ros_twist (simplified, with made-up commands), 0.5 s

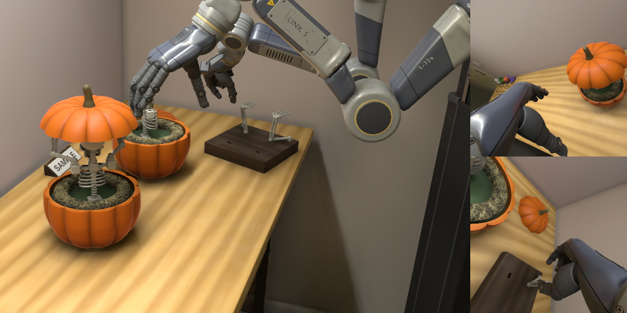R 316 -467 155, -40 -11 -91, 43 -90 -8, 21, tips 15 22 125, 15 72 126, 6 43 75, -10 41 66, -22 39 60. L 591 24 340, 0 0 -100, -100 0 0, 96, tips 15 12 123, 21 -106 124, 4 -106 125, -13 -107 122, -28 -104 102. Base. Camera 856 1024 737, -33 -84 -43, -94 33 6

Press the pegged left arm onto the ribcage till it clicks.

right_twist: {linear: {x: -0.059, y: -0.032, z: -0.025}, angular: {x: 0.04, y: 0.29, z: 0.34}}
right_gripper: {position: 0.021}
right_thumb: {thumb_x: 0.000, thumb_y: 0.000, thumb_z: 0.000}
right_index: {index_x: 0.000, index_y: 0.000, index_z: 0.000}
right_middle: {middle_x: 0.000, middle_y: 0.000, middle_z: 0.000}
right_ring: {ring_x: 0.000, ring_y: 0.000, ring_z: 0.000}
right_little: {little_x: 0.000, little_y: 0.000, little_z: 0.000}
left_twist: {linear: {x: 0.000, y: 0.000, z: 0.000}, angular: {x: 0.00, y: 0.00, z: 0.00}}
left_gripper: {position: 0.096}
left_thumb: {thumb_x: 0.000, thumb_y: 0.000, thumb_z: 0.000}
left_index: {index_x: 0.000, index_y: 0.000, index_z: 0.000}
left_middle: {middle_x: 0.000, middle_y: 0.000, middle_z: 0.000}
left_ring: {ring_x: 0.000, ring_y: 0.000, ring_z: 0.000}
left_little: {little_x: 0.000, little_y: 0.000, little_z: 0.000}
cmd_vel: {linear: {x: 0.000, y: 0.000}, angular: {z: 0.000}}
